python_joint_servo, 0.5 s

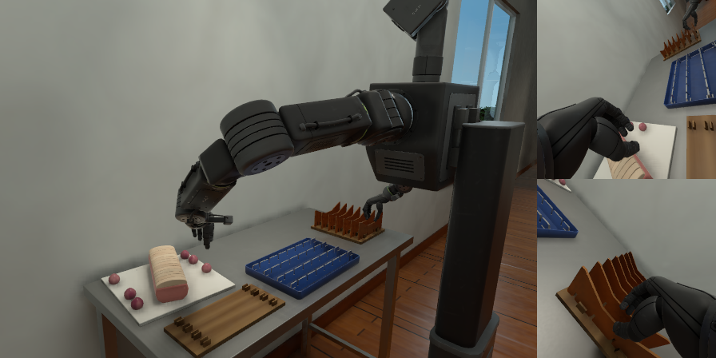R joints -36 67 -1 103 48 -16 13, 371 -423 84, 10 2 -100, 98 17 10, 20, tips 13 23 105, 18 55 106, 3 55 105, -10 56 102, -23 59 92. L joints 62 88 -97 101 153 -23 -89, 434 370 195, 18 -18 -97, -69 68 -26, 16, tips 13 -25 105, 18 -54 105, 4 -54 105, -11 -54 102, -24 -55 92. Torso joints 921. Base. Camera -287 907 572, 67 -71 -23, -73 -69 2
right.servo_j([-0.635, 1.161, -0.020, 1.795, 0.836, -0.283, 0.231])
right.gripper.move(0.020)
right.move_thumb(0.013, 0.023, 0.105)
right.move_index(0.018, 0.055, 0.106)
right.move_middle(0.003, 0.055, 0.105)
right.move_ring(-0.010, 0.056, 0.102)
right.move_little(-0.023, 0.059, 0.092)
left.servo_j([1.073, 1.528, -1.688, 1.760, 2.673, -0.407, -1.558])
left.gripper.move(0.016)
left.move_thumb(0.013, -0.025, 0.105)
left.move_index(0.018, -0.054, 0.105)
left.move_middle(0.004, -0.054, 0.105)
left.move_ring(-0.011, -0.054, 0.102)
left.move_little(-0.024, -0.055, 0.092)
torso.move(0.921)
base.move(0.000, 0.000, 0.000)

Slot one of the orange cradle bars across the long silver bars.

right.servo_j([-0.638, 1.160, -0.016, 1.798, 0.834, -0.285, 0.232])
right.gripper.move(0.016)
right.move_thumb(0.013, 0.026, 0.104)
right.move_index(0.018, 0.054, 0.106)
right.move_middle(0.003, 0.054, 0.105)
right.move_ring(-0.010, 0.054, 0.102)
right.move_little(-0.023, 0.057, 0.092)
left.move_index(0.018, -0.053, 0.105)
left.move_middle(0.004, -0.053, 0.105)
